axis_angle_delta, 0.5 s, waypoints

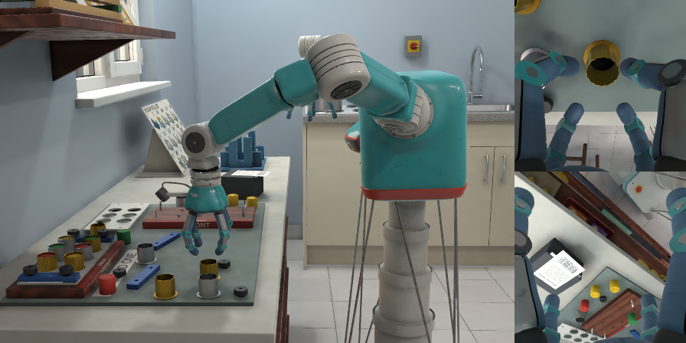R 281 -265 258, 0 0 -100, 0 100 0, 126, tips 0 -73 123, 72 0 123, 0 72 123, -72 0 123. L 429 511 81, 0 0 -100, 79 -62 0, 50, tips 0 31 123, 32 0 123, 0 -32 123, -32 0 123. Base. Camera 142 1600 457, 16 -97 -20, -99 -16 -2

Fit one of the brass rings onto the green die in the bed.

right position: 0.0 0.0 0.0
left position: 0.1 -0.3 -4.4; rotation: 0.30 -0.92 0.26 0.4; gripper: 5.0; thumb: 0.0 0.0 0.0; index: -0.1 0.0 0.0; middle: 0.0 0.1 0.0; ring: 0.0 0.0 0.0
